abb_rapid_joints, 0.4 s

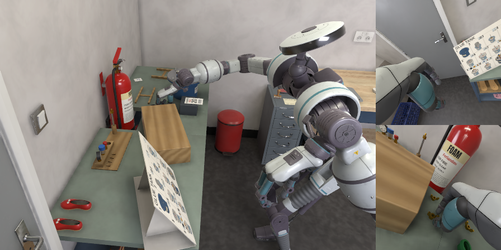R joints 54 72 -32 105 52 -48 32, 732 -485 25, 11 2 -99, 99 0 12, 4, tips 21 41 153, 24 76 155, 9 54 93. L joints 6 68 73 127 79 -108 26, 417 593 383, 0 0 -100, -97 -26 0, 40, tips 21 -27 153, 30 -88 155, 6 -88 154. Torso joints 401. Base. Camera 721 1152 1006, -8 -83 -56, -100 7 3
T_ROB_R: MoveAbsJ [53.8,71.8,-32.1,105.1,51.5,-48.1,32.5], vmax, fine, tool0;
T_ROB_R: g_MoveTo 3.9;
T_ROB_R: Set_thumb [21.2,40.8,153.3];
T_ROB_R: Set_index [23.7,75.7,154.9];
T_ROB_R: Set_middle [8.9,54.5,92.6];
T_ROB_L: MoveAbsJ [6.1,68.1,73.1,126.7,79.0,-107.7,25.5], vmax, fine, tool0;
T_ROB_L: g_MoveTo 40.4;
T_ROB_L: Set_thumb [21.1,-27.5,153.2];
T_ROB_L: Set_index [29.7,-88.3,154.5];
T_ROB_L: Set_middle [6.0,-88.1,154.3];
Set_torso [401.1];
Set_base [0.0,0.0,0.0];

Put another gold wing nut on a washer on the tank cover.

T_ROB_R: MoveAbsJ [53.7,71.7,-32.1,105.0,51.4,-48.1,32.5], vmax, fine, tool0;
T_ROB_R: g_MoveTo 0.0;
T_ROB_R: Set_thumb [21.2,46.8,153.3];
T_ROB_R: Set_index [23.7,70.7,154.9];
T_ROB_R: Set_middle [8.8,54.5,92.7];
T_ROB_L: g_MoveTo 40.6;
T_ROB_L: Set_thumb [21.0,-27.0,153.2];
T_ROB_L: Set_index [29.7,-88.4,154.6];
